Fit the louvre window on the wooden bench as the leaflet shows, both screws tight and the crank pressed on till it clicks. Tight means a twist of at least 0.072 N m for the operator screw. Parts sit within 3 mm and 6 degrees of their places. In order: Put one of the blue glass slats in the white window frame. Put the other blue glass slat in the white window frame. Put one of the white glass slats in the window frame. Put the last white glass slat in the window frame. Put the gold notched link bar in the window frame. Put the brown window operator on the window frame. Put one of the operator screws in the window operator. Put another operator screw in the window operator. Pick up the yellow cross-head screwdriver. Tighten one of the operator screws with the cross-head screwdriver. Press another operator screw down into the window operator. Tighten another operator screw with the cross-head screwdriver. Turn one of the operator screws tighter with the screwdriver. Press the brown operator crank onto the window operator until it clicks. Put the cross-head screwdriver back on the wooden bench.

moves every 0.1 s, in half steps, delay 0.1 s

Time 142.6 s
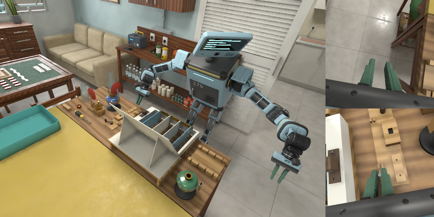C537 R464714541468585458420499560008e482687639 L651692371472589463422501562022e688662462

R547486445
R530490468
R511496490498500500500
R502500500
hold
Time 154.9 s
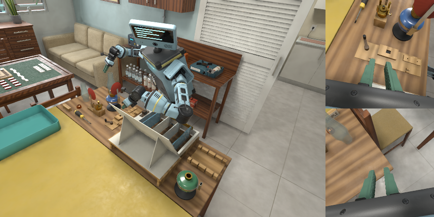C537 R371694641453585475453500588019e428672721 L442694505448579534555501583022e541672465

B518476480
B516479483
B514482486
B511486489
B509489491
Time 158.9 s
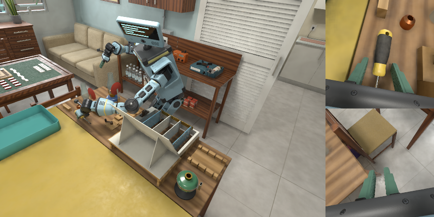C537 R357694663451585479461500592019e421672738 L356735520452579538563501578050e459690502

hold
hold
L500504500498500500460
L500504500498500500460
L500504500500498500460
L497504496498498500464
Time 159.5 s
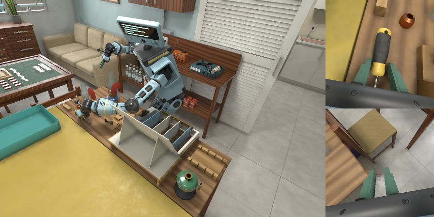C537 R357694664451585479461500592019e421672738 L356736520452579539563501577029e459690502

L497504496
hold
L497486496
L497452496
L508424499
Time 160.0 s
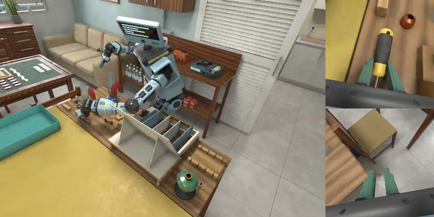C537 R357695663451585479461500592019e421672738 L356734520452579538563501578027e460690501

L530420500
L552424499
L569428501502500500500
L579432501
L583430501
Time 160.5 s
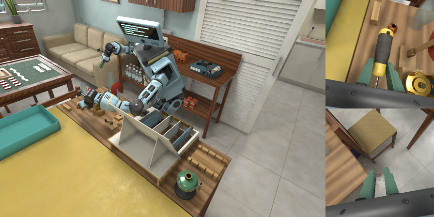C537 R357694663451585479461500592019e421672738 L368713520451579537562502578027e468685491

L583430501
L583432501
L583432501
L583432501
L583430501
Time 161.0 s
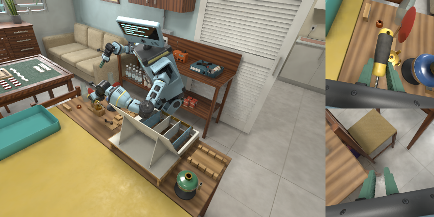C537 R357694663451585479461500592019e421672738 L393693520451579537563502578027e488677478

L583428501
L583430501
L581430501
L564446499
L532474500
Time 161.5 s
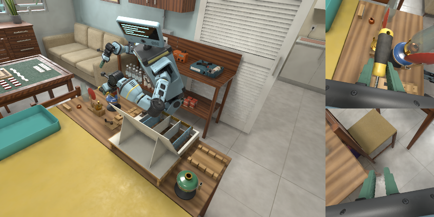C537 R357694663451585479461500592019e421672738 L414675520451579537563502578027e503668472

hold
hold
hold
R500494500 L500492500
R500478500500500502500e502482500 L500476500500500502500e499490504
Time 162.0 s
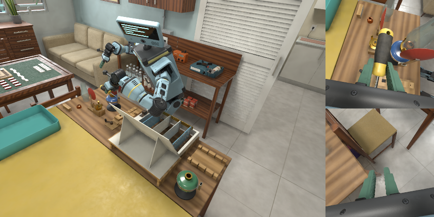C537 R357694663451585479461500592019e421672738 L415674520452579538563501578027e504667472

R500458500498500502500e504464499 L500458500e499474508
R500442500498500502500e504454497 L502444500498500502500e499460508
R502444500e501458496 L502444502e497458508
R500448500e503460494 L502448502e501458510
R500456500500500500500e507462495 L500454500500500502500e506456511
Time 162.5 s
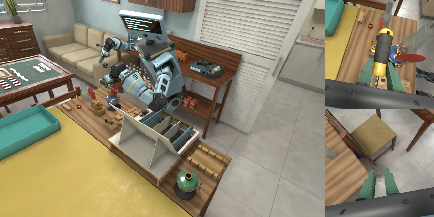C537 R357680663450584478461500592019e421662737 L415660520451579537563503578027e503657474

R500460500e509462495 L500460500e510456513
R500468500e509466493 L500468500500500498500e508458515
R500482500502500498500e513470492 L498482500e510464517
R500502500e509484493 L498502498501498496500e508482513
R500512500502500498500 L498512498
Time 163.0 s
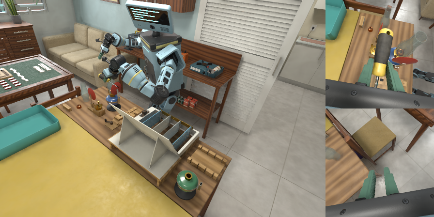C537 R356672664450584479461500592019e423654736 L415652520451578537563503578027e505648478

hold
hold
hold
hold
B498502506
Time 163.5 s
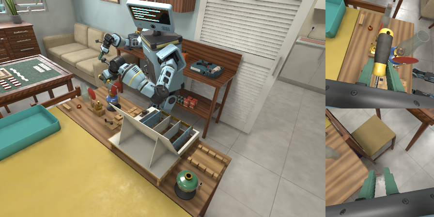C537 R357674664451585479461500592019e424654735 L415654520452579538562501578027e505648478

B493506518
B487510532
B481514545
B477517557
B474520566
